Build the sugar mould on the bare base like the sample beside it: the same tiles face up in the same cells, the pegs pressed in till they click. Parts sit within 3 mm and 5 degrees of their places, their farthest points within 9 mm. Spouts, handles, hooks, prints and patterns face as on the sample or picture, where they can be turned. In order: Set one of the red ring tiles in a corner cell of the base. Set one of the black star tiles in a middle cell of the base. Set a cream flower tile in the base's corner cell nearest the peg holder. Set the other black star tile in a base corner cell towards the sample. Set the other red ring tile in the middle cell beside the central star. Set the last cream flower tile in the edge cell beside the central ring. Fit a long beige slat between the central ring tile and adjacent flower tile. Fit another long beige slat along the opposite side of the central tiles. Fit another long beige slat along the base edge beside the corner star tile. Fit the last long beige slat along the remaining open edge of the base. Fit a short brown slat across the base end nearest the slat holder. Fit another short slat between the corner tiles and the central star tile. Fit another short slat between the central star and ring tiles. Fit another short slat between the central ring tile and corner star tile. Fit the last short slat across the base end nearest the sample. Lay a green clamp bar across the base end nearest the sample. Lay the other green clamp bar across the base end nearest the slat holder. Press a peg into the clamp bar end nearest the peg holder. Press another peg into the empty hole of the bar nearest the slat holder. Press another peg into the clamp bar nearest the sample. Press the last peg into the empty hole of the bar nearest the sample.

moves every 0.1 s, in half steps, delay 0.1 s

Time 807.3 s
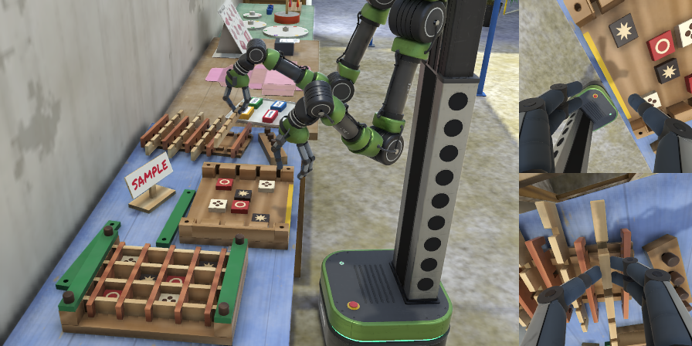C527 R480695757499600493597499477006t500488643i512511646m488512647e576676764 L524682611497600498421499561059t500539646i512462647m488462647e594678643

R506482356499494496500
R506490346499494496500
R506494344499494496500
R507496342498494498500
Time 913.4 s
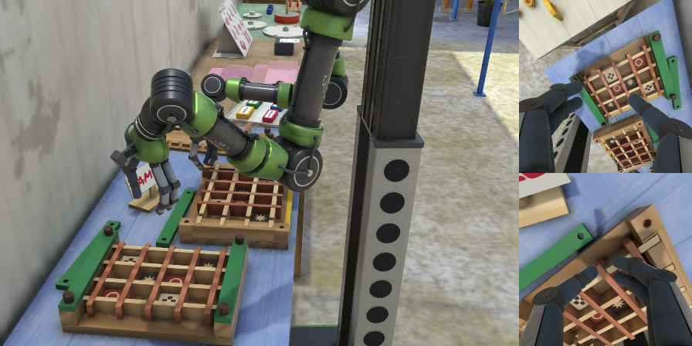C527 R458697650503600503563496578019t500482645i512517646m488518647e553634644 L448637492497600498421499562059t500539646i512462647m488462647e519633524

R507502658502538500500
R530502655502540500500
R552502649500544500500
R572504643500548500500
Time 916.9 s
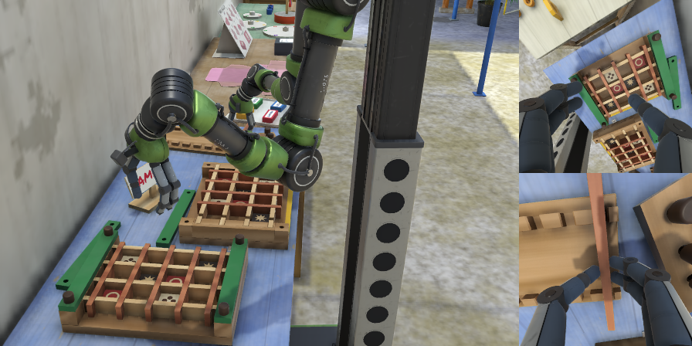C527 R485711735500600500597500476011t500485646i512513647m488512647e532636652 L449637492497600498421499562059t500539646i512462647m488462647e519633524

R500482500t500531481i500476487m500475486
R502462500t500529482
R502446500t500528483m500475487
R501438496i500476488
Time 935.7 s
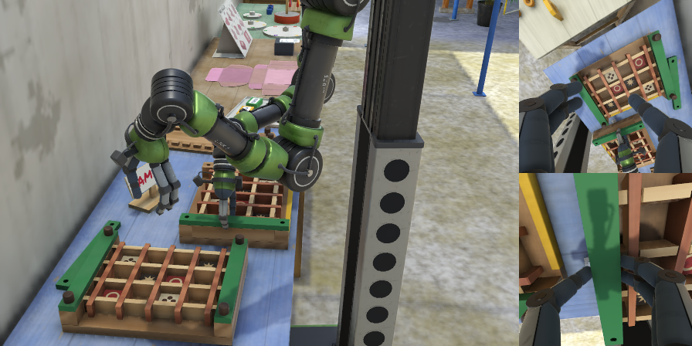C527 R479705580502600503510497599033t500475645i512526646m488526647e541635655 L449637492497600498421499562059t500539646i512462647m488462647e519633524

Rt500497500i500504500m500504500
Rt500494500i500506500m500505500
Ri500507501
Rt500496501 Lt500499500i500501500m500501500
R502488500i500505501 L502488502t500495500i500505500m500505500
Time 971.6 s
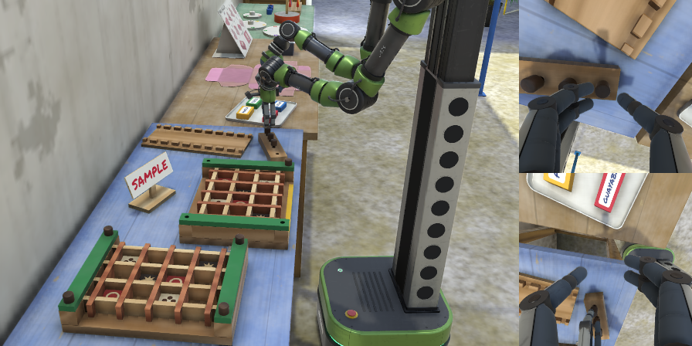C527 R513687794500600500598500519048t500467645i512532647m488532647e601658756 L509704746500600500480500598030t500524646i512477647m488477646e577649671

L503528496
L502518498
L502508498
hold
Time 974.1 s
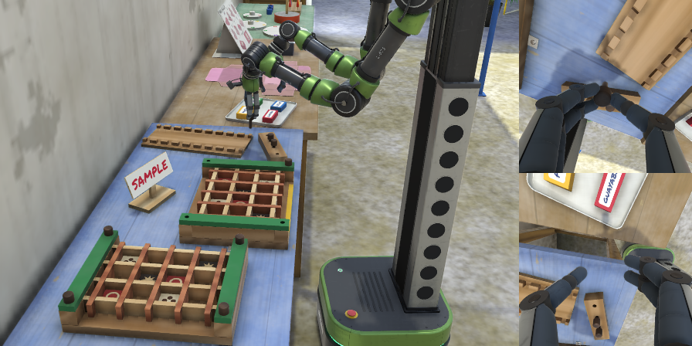C527 R513687794500600500598500519048t500467645i512532647m488532647e601658756 L491685719501600498472502596012t500513644i512484646m488485646e572649665

L417488365494490499500
L417490363494490499500
L417490365496488499500
L419492366496488499500
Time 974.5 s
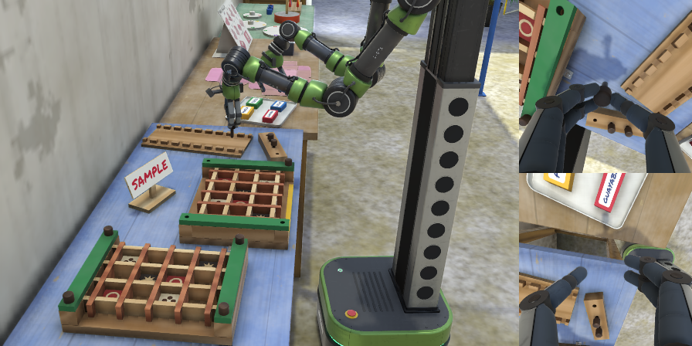C527 R513687794500600500598500519048t500467645i512532647m488532647e601658756 L476684695502600496466505594012t500513644i512484646m488485646e563646658

L425500375496490499500
L432512389496490501500
L451526419t500473485i500526488
L470532447498496502500
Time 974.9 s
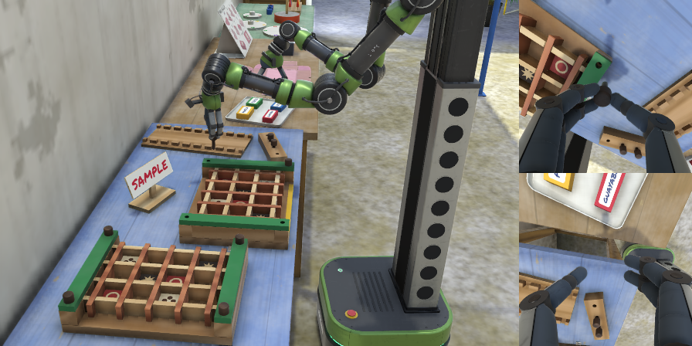C527 R513687794500600500598500519048t500467645i512532647m488532647e601658756 L462685674503600494460507591012t500513644i512484646m488485646e554641652

L489524475
hold
hold
L502500500
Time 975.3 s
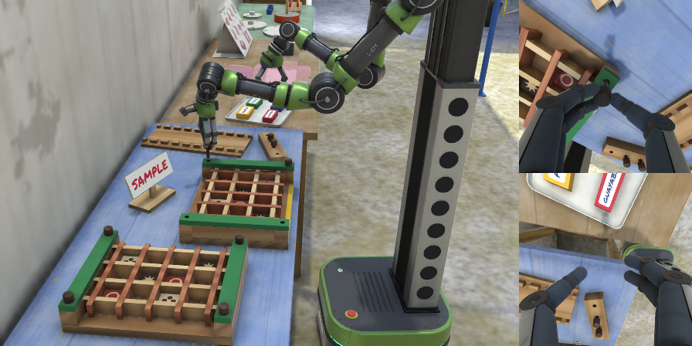C527 R513687794500600500598500519048t500467645i512532647m488532647e602658756 L460689669503600493459507591012t500513644i512484646m488485646e551639649

hold
hold
L502504500502498500500
L502510500
L502516500
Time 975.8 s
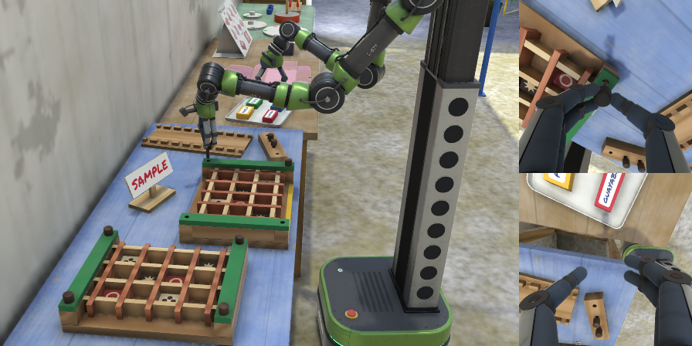C527 R513687794500600500598500519048t500467645i512532647m488532647e601658756 L459689669502600494458507591012t500513644i512484646m488485646e551639649

L502518500502500500500
L502520500
L500520498
L502520498
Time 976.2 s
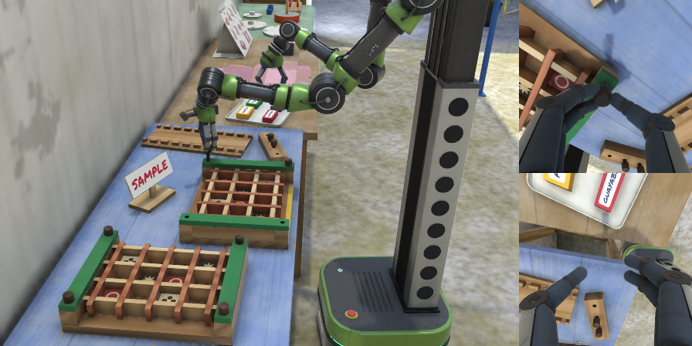C527 R513687794500600500598500519048t500467645i512532647m488532647e601658756 L459693669502600495458506591012t500513644i512484646m488485646e552639649

L502520498
L502524498500500500500
L502528498
L502522498
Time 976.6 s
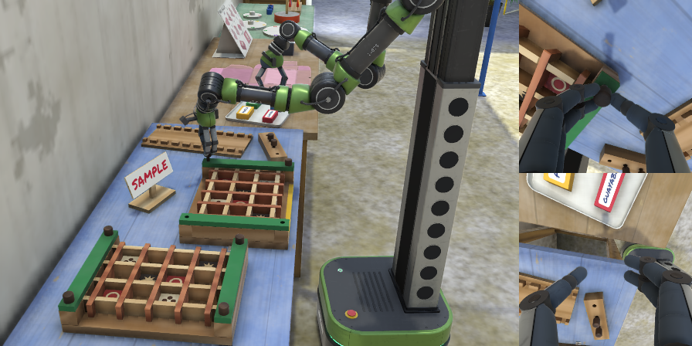C527 R513687794500600500598500519048t500467645i512532647m488532647e601658756 L459697669503600495458506591012t500513644i512484646m488485646e552639649

hold
hold
L502518498
L502522498
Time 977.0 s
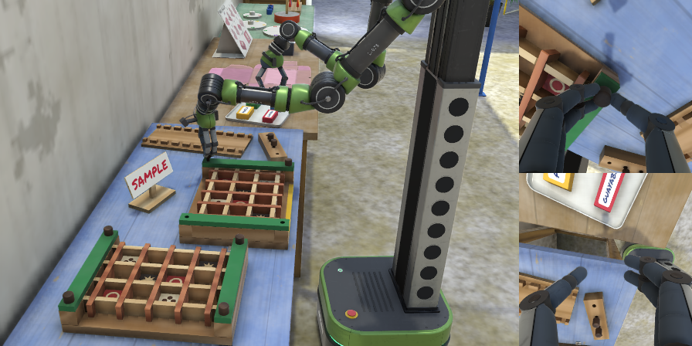C527 R513687794500600500598500519048t500467645i512532647m488532647e601658756 L459697669502600494458506591012t500513644i512484646m488485646e551639649

L504524499
L502520498
L504520499
L502520498
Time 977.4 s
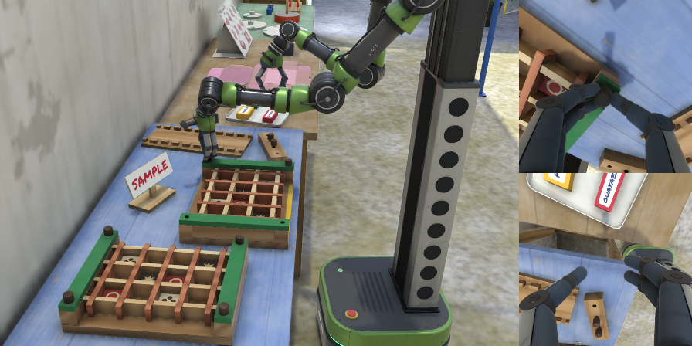C527 R513687794500600500598500519048t500467645i512532647m488532647e601658756 L459700669503600494458506591012t500513644i512484646m488485646e551639649

L502516498
L502514498t500474486i500526487m500526487
hold
hold
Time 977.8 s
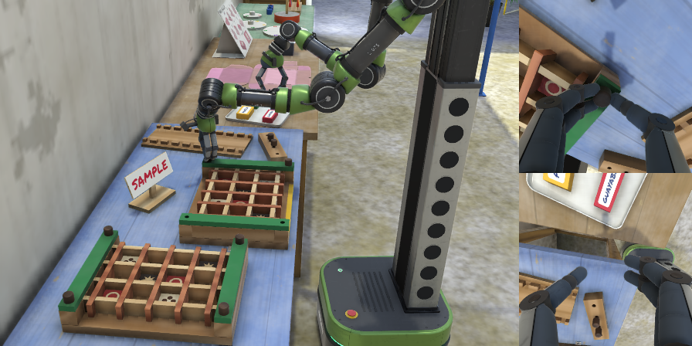C527 R513687794500600500598500519048t500467645i512532647m488532647e601658756 L459701669502600494458506591012t500513644i512485646m488485646e551639649

L502518498
L502522498
Lt500472483i500524489m500525489
hold
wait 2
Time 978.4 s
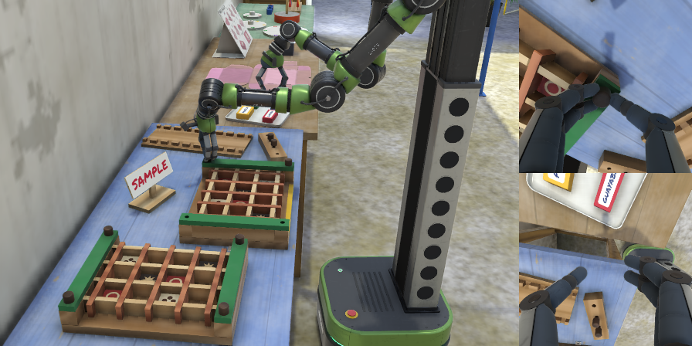C527 R513687794500600500598500519048t500467645i512532647m488532647e601658756 L459701670502600494458506591011t500512643i512484646m488484646e551639649

L502514498
L503508496
L503502496
L502498498
L502496498
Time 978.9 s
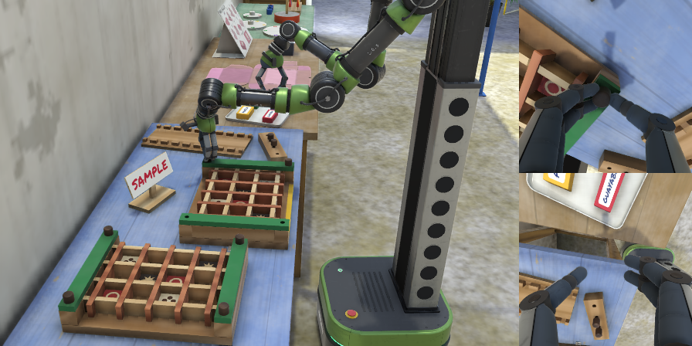C527 R513687794500600500598500519048t500467645i512532647m488532647e601658756 L459701669503600494458506591011t500512643i512484646m488484646e551639649

hold
R504498499
hold
L502498498
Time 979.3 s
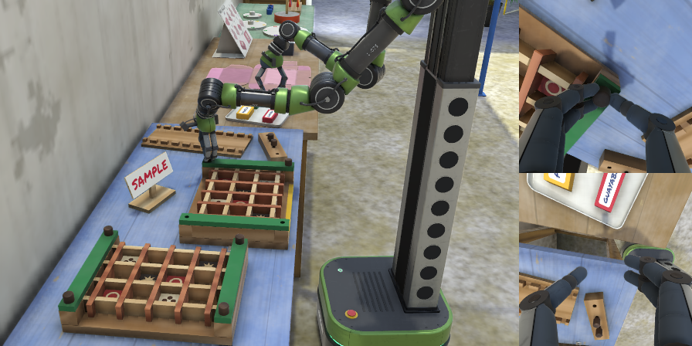C527 R513687794501600500598500518048t500467645i512532647m488532647e601658756 L459701669503600494458506591012t500512643i512484646m488484646e551639649

Lt500479489i500519492m500520492
L502498498500500500500t500492497i500507498m500507498
L500500500t500501500i500499500m500499500
Lt500502500i500498500m500498500
Lt500503500i500497500m500497500
Lt500503500i500496500m500497500
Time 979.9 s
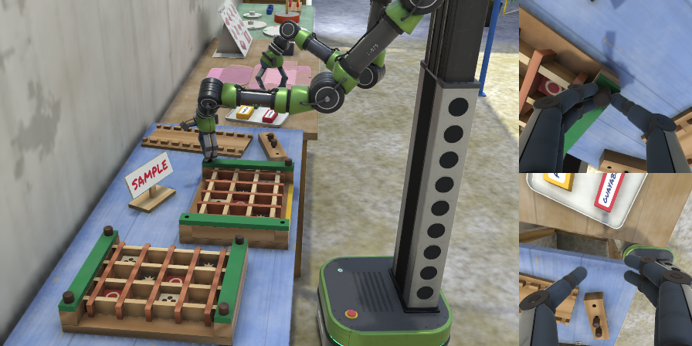C527 R513687794500600500598500519048t500467645i512532647m488532647e602658756 L459701669503600494458506591016t500515643i512482646m488482647e551639649

Lt500506501i500496500m500496500
Lt500506502m500496500
L502496498t500506502m500498500
L504482499
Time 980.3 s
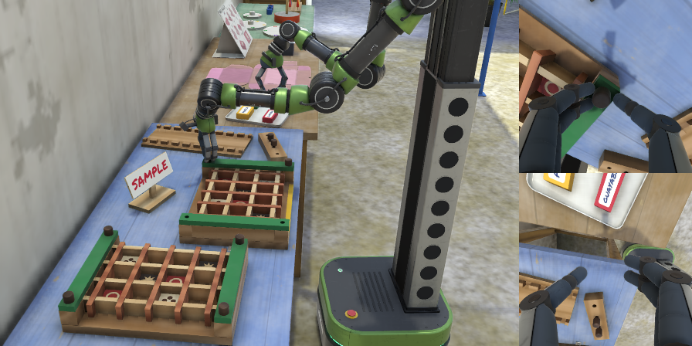C527 R513687794501600500598500519048t500467645i512532647m488532647e602658756 L459701670503600494458506591026t500520644i512478646m488477647e551639649

L506464501
L514444513500502500500
L529434530500504500500t500501500
L553450561502506500500
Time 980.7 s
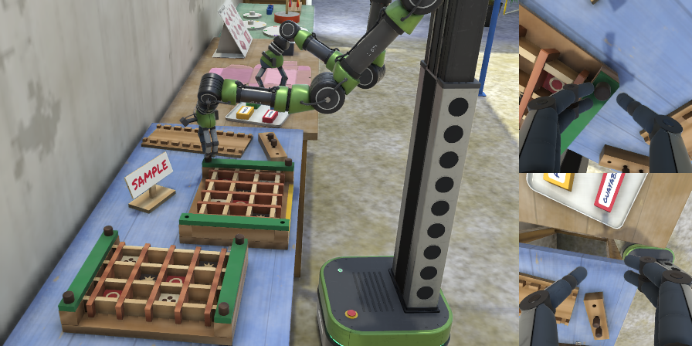C527 R513687794500600500598500519048t500467645i512532647m488532647e602658756 L460696670503600494459506591030t500523646i512477646m488477647e552640649

L576474588502508500500
L591496606502512500500
L596508613504512501500
L596516613504512501500
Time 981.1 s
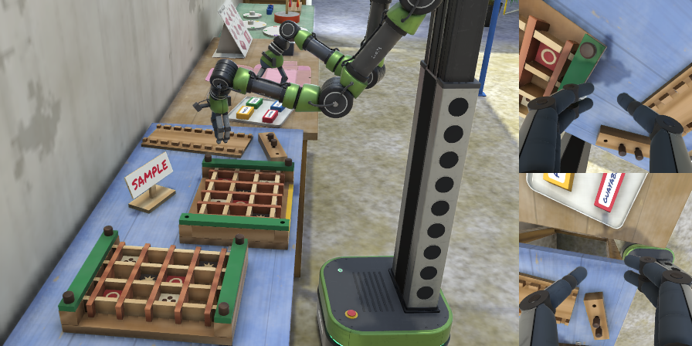C527 R513687794501600500598500519048t500467645i512532647m488532647e602658756 L471690684502600495463505593030t500524646i512477646m488477647e561645654

L596518613504512501500
L596518611504512501500
L596518611504512501500
L596516613504512501500
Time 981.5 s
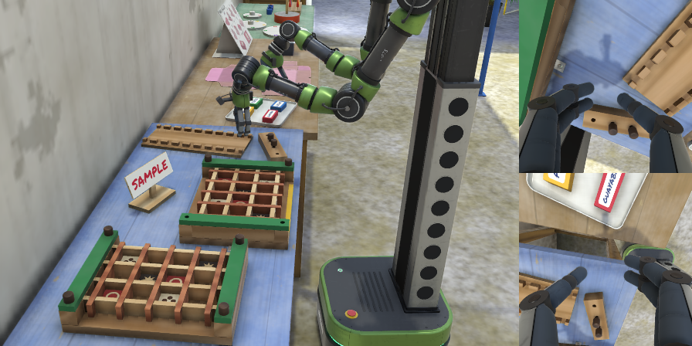C527 R513687794501600500598500519048t500467645i512532647m488532647e601658756 L488693704501600497470503595030t500524646i512477646m488477647e572650658

L594518610504512501500
L586526601504510499500
L575532586504508499500
L553538560504506501500
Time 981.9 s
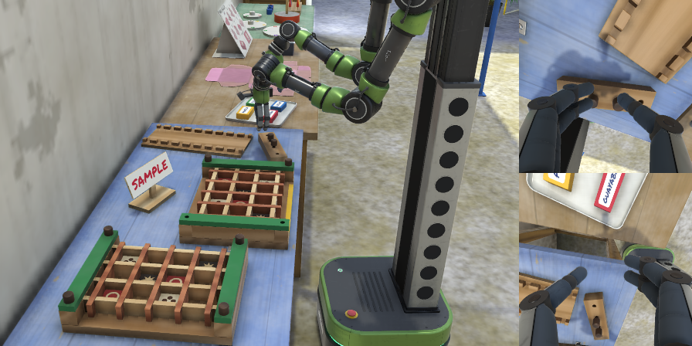C527 R513687794500600500598500519048t500467645i512532647m488532647e601658756 L504696724500600498477502597030t500524646i512477646m488477647e581653662

L534540535502504500500
L515528515
hold
hold
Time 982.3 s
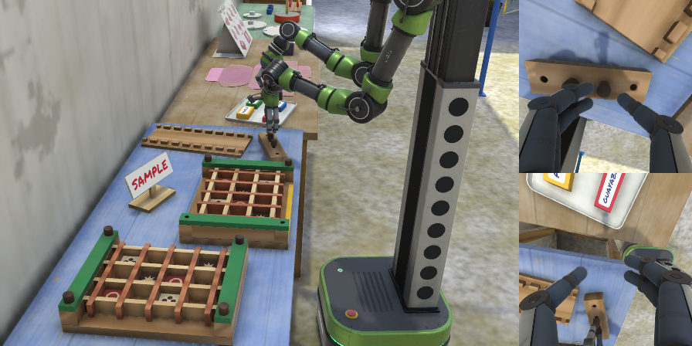C527 R513687794500600500598500519048t500467645i512532647m488532647e601658756 L511703732500600499480501598030t500524646i512477646m488477647e584653663

L502498498
hold
L502500498
L503508496
L503518496502500500500
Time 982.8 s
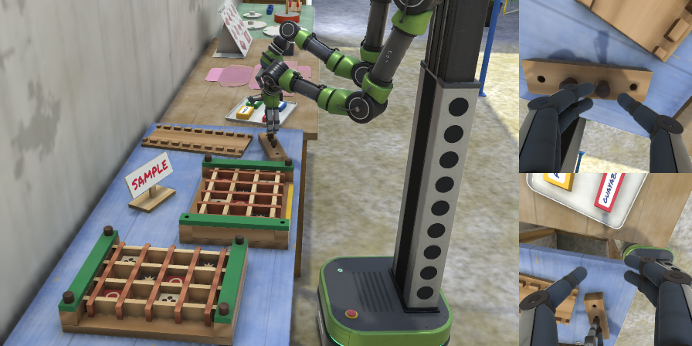C527 R513687794500600500598500519048t500467645i512532647m488532647e601658756 L511704732500600499480501598030t500524646i512477646m488477647e584653663

L503526496
L503526496
L502518498
L502508498
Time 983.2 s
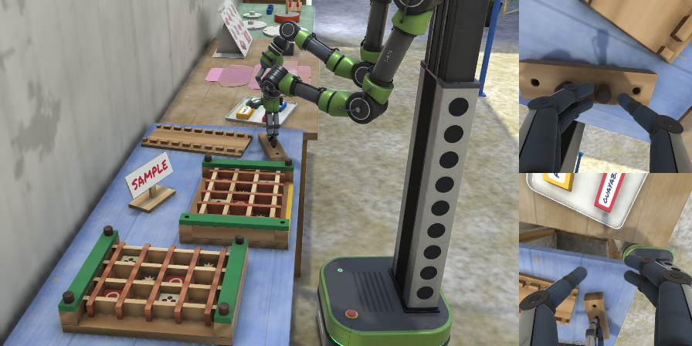C527 R513687794500600500598500519048t500467645i512532647m488532647e601658756 L512708732500600500480500598030t500524646i512477646m488477647e584653663

hold
hold
L502500498t500496500i500504500m500504500
L502502498t500495500m500505500
Lt500495500i500504500m500505500
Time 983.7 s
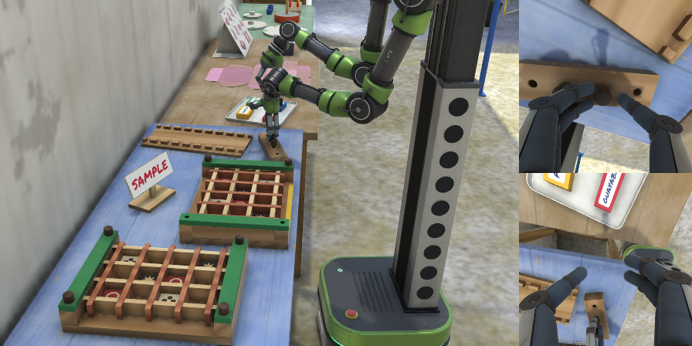C527 R513687794500600500598500519048t500467645i512532647m488532647e601658756 L512709732500600500480500598027t500522646i512478646m488478647e584653663

Lt500495500i500504500m500505500
Lt500495500i500504500m500505500
Lt500495500i500504500m500505500
Lt500500499i500505500m500501500
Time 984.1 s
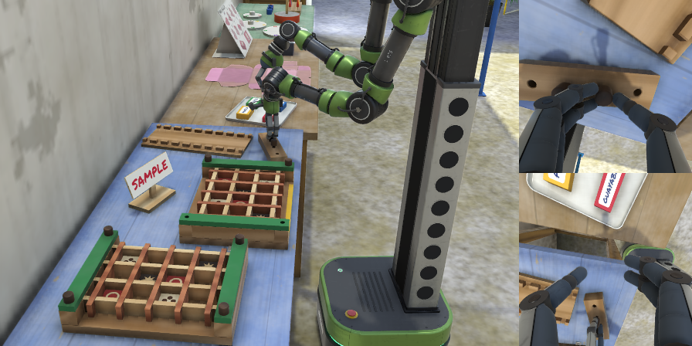C527 R513687794500600500598500519048t500467645i512532647m488532647e601658756 L512709732500600500480500598017t500517646i512483647m488483647e584653663

L502496498t500492497i500505498m500506498
L502482498t500480490i500514494m500516493
L502462498t500469483i500522489m500524488
L502446498t500470482i500524488m500525487
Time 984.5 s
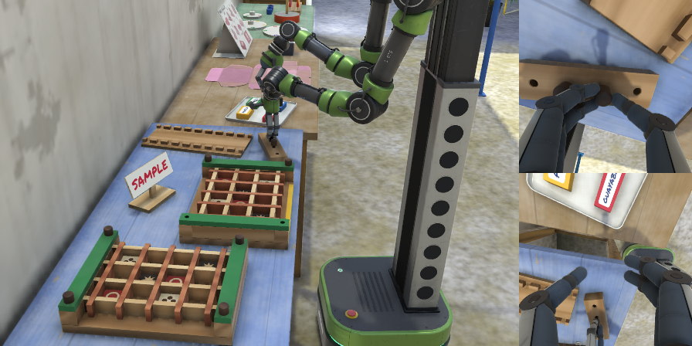C527 R513687794500600500598500519048t500467645i512532647m488532647e601658756 L512707732500600500480500598013t500515644i512484646m488485646e584653663

L503432495m500525488
L502418478500498500500t500472484
L503410452498494500500
L505422413498488500500
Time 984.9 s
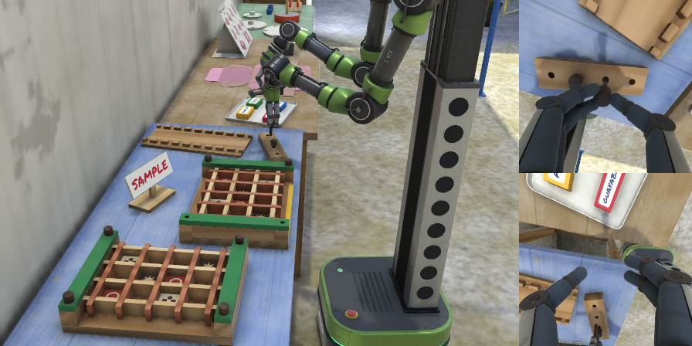C527 R513687794500600500598500519048t500467645i512532647m488532647e601658756 L512695730500600500479500598012t500513643i512484646m488485646e584653662

L505442381498484500500
L508464359498480500500
L508478349498480500500
L508486345496478499500
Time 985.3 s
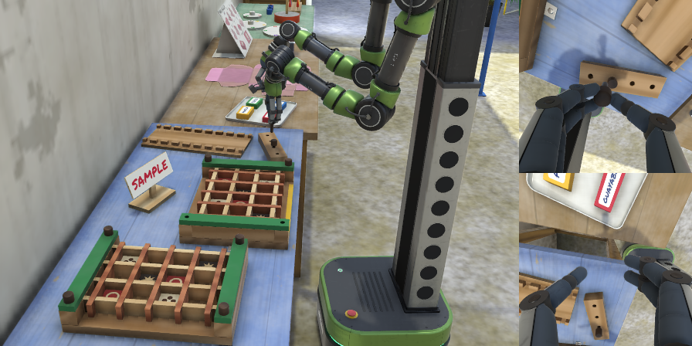C527 R513687794500600500598500519048t500467645i512532647m488532647e601658756 L512685710500600500469500595012t500513643i512484646m488485646e589656655

L508488345496478499500
L508490345496478499500
L506490344496480499500
L506494344496478499500
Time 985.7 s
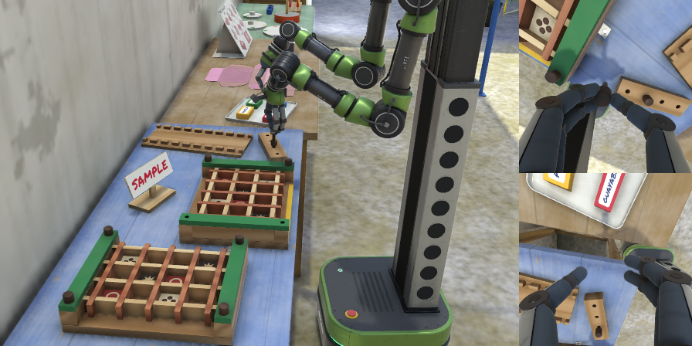C527 R513687794500600500598500519048t500467645i512532647m488532647e601658756 L513683682500600499457501590012t500513643i512484646m488485646e598658647

L506498344496478497500
L507500342496478497500
L509500343496480499500
L507500342496478499500
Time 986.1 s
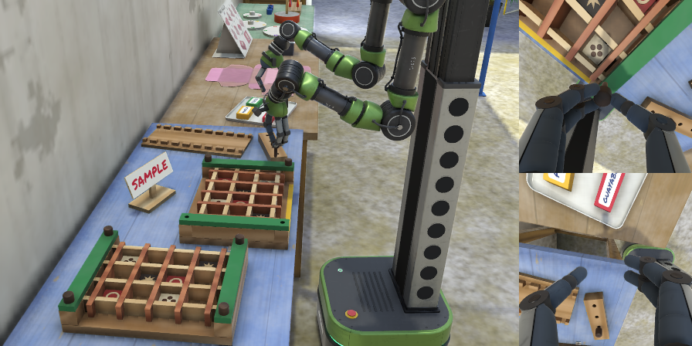C527 R513687794500600500598500519048t500467645i512532647m488532647e601658756 L514682655502600498446503584012t500513643i512484646m488485646e603658644

L506500344496478499500t500473486i500525488
L507500342496478499500
L507500342496480499500
L507502342496478497500
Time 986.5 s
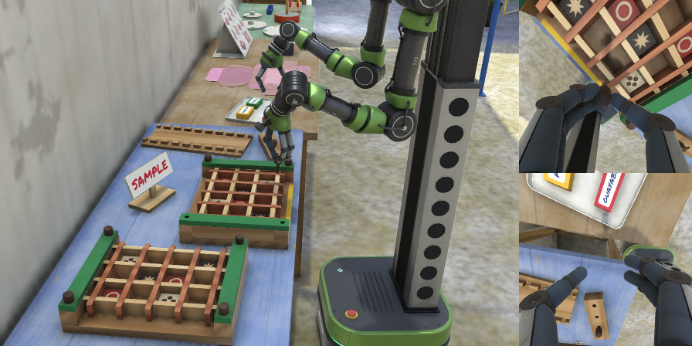C527 R513687794500600500598500519048t500467645i512532647m488532647e601658756 L515682628503600497435504576012t500514644i512485646m488485646e601658642

L505500342496478497500
L507500342496478497500
L506502344496480499500
L506508356496480499500
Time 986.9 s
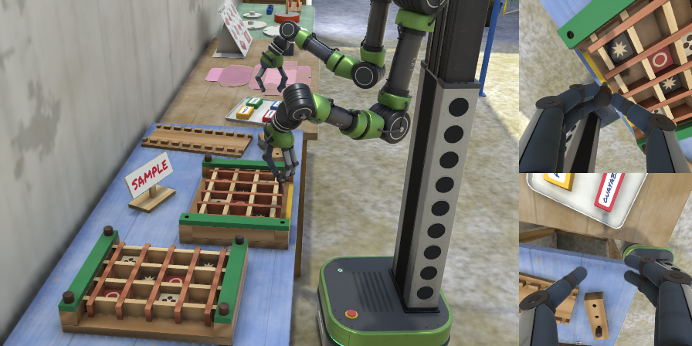C527 R513687794500600500598500519048t500467645i512532647m488532647e601658756 L516683600505600496425506566012t500514644i512485646m488485646e595657636

L507518373498482500500
L504528407498488500500
L503534442498492500500
L502524472
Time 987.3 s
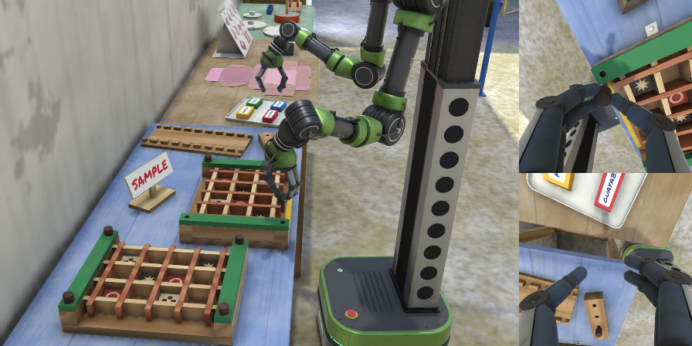C527 R513687794500600500598500519048t500467645i512532647m488532647e601658756 L516686579505600496420507559012t500514644i512485646m488485646e589655627

L502512490
hold
hold
hold
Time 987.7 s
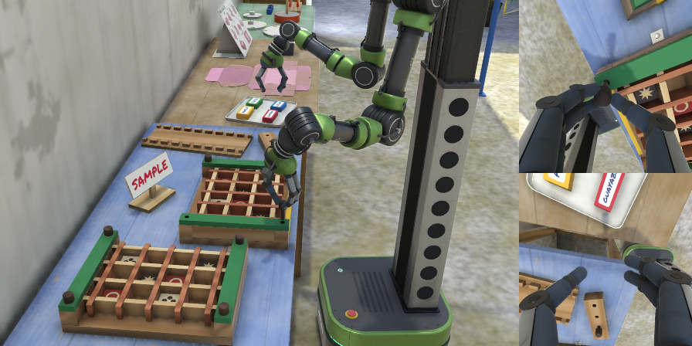C527 R513687794500600500598500519048t500467645i512532647m488532647e601658756 L516689577506600496419507558012t500514644i512485646m488485646e589654626

hold
Lt500473486i500525487m500526487
L502498502
L501498504
hold
